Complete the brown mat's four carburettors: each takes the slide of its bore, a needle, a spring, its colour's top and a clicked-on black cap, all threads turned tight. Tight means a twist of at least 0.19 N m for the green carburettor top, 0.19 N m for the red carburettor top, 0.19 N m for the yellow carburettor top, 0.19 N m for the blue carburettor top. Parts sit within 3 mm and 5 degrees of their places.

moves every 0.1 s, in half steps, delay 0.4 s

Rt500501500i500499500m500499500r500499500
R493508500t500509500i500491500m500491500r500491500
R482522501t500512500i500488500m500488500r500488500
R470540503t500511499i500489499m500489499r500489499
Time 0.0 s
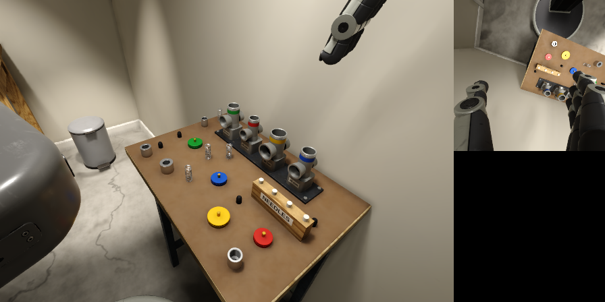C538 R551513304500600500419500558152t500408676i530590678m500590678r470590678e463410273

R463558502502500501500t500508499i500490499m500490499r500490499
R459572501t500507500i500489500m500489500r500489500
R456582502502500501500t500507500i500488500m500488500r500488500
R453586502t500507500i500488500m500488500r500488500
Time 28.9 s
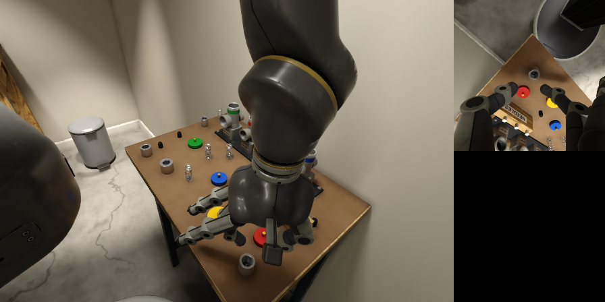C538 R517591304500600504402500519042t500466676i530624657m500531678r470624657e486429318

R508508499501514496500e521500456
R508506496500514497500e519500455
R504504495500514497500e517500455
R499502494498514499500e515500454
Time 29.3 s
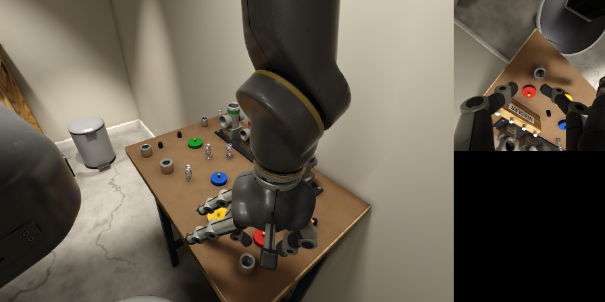C538 R520593305506600506404504527042t500466676i530624657m500531678r470624657e491429311

R496502492499514502500e512500454
R495500494500512503500e511500453
R491498496499512504500e509500454
R488496496498512506500
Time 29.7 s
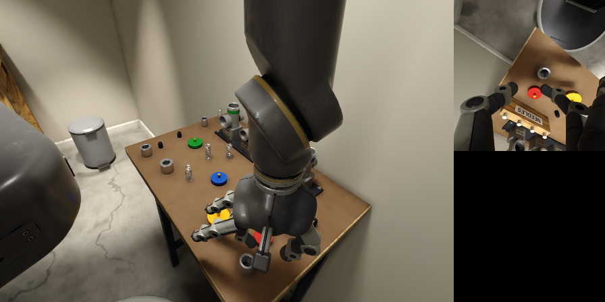C538 R522595304509599505408507538042t500466676i530624657m500531678r470624657e497429299

R487496498498512506500
R487496498500510507500e503500462
R484494501501508508500
R486492502501508508500
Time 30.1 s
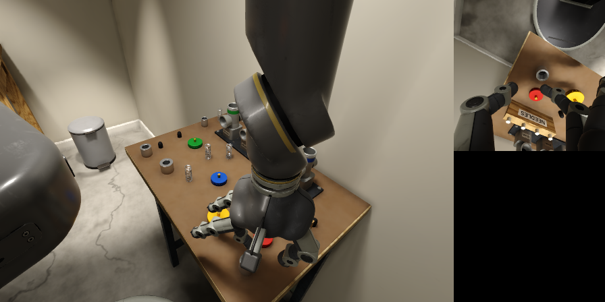C538 R521595303508600503411505546042t500466676i530624657m500531678r470624657e498429291

R486492502500508507500
R486492502501506506500
R488494503502506507500
R492494501e499500482
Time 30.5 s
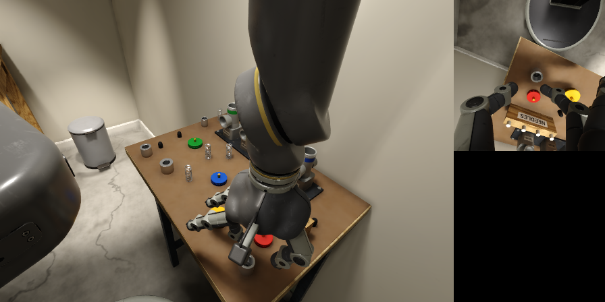C538 R517594302503600502415501553042t500466676i530624657m500531678r470624657e499429283

R494496501502502504500e498498493
R493496502500502503500e499500494
R496498502
hold
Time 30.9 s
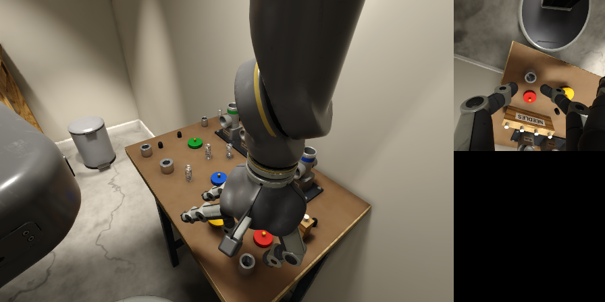C538 R514592303498600502418497557042t500466676i530624657m500531678r470624657e499429276

hold
hold
hold
R500508500
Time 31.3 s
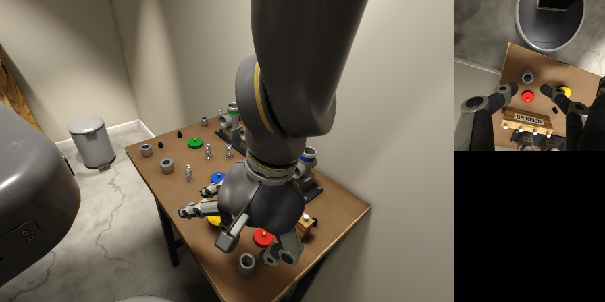C538 R513591303496600503419495558042t500466676i530624657m500531678r470624657e498428275

R502520501
R502544501
R500562500
R499560502
R500542500
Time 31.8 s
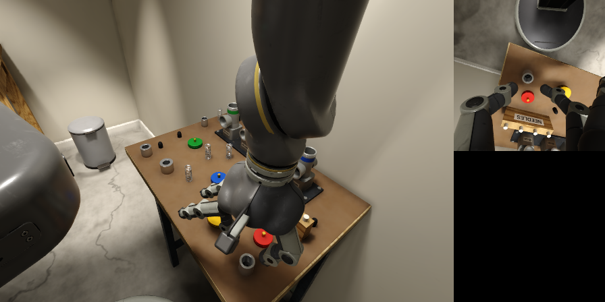C538 R513592303496600503419495558042t500466676i530624657m500531678r470624657e500430276

R498520499
R500506500
hold
hold
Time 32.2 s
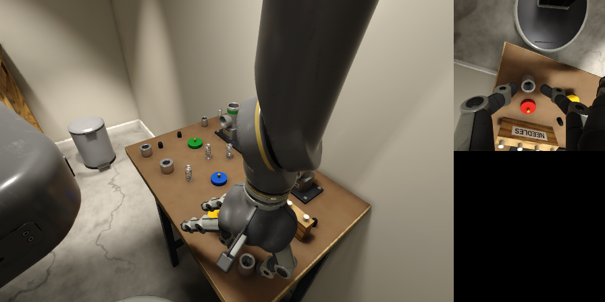C538 R513603303495600503419494558042t500466676i530624657m500531678r470624657e507437286

Rt500504500m500497500
Rt500511500m500489500
Rt500503499i500499501m500496499r500499501
Rt500502500i500500499m500499500r500500499
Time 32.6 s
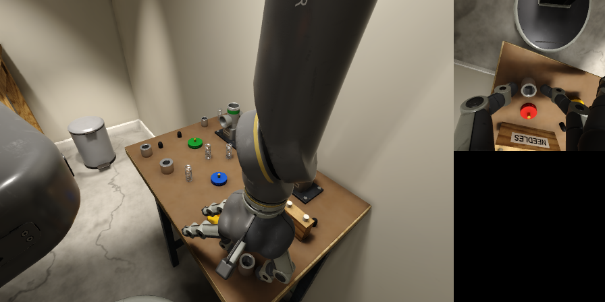C538 R513606303496600503419495558042t500466676i530624657m500531678r470624657e509439290

Rt500505500m500496500
Rt500504501i500501499m500497501r500501499
Rt500504500
Rt500501499m500498499
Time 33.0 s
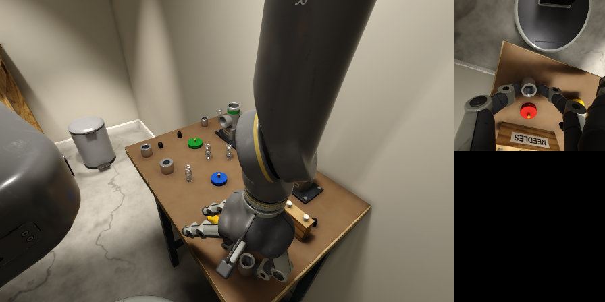C538 R513606303496600503419495558030t500472675i530624657m500525677r470624657e509439290

Rt500504498i500496504m500493497r500496504
Rt500507498i500493506m500488496r500493506
R500496500t500508498i500493506m500488496r500493506
R504474505500498500500i500492506m500488496r500492506
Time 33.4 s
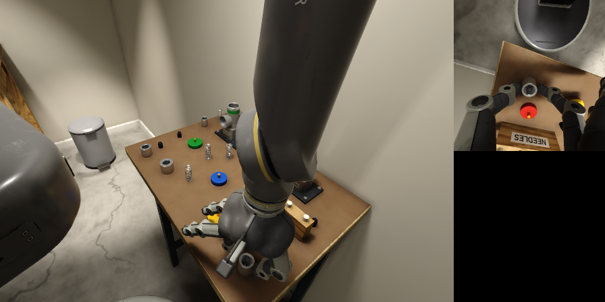C538 R513606303496600503419495558027t500474676i530625656m500524678r470625656e509439290

R511450516500496500500t500508497i500492506r500492506
R530436540500492500500i500492506r500492506
R551434569500488500500i500492505r500492505
R563440588502486501500t500508498i500492505r500492505
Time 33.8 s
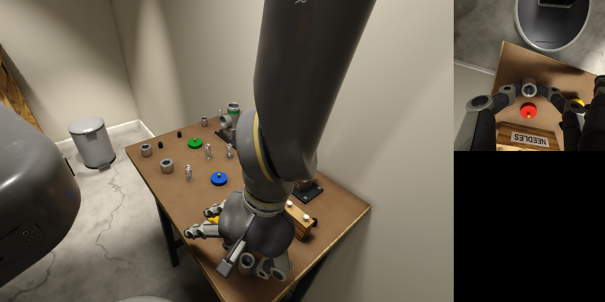C538 R513605304496600503419495558025t500474676i530619662m500523677r470619662e508439290

R569448598500484503500i500492505m500488496r500492505
R571452599500482500500i500492505r500492505
R571454599500480500500i500492504r500492504
R569454598502480501500
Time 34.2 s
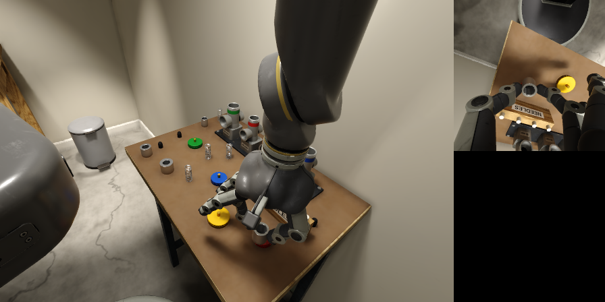C538 R522591315496600502415496552024t500475675i530609669m500523677r470609669e503433278

R571454599503482500500
R569458595501484498500i500496502r500496502
R565464590500486500500
R550480570500492500500
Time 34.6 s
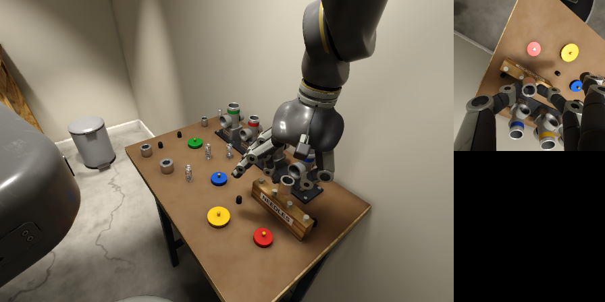C538 R537581336495600501408495539024t500475676i530600674m500523677r470600674e506435280

R533496545501496498500
R517500520
hold
R500500500
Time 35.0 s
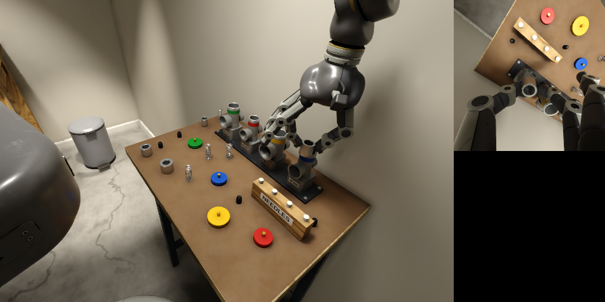C538 R551572356494600501404494529024t500475676i530595676m500523677r470595676e511442288

hold
R500502500
R500512500500500497500
R500524500
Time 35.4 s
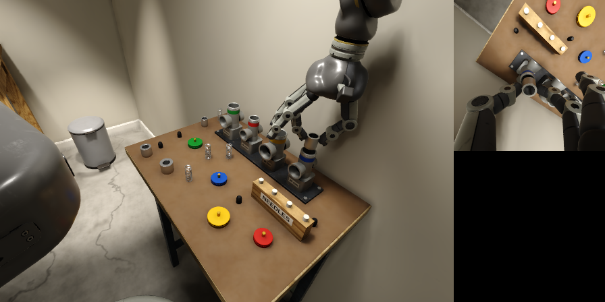C538 R554572361494600502404494528024t500475676i530595677m500523677r470595677e513446292

R502532501
R502530501
R500516500
hold
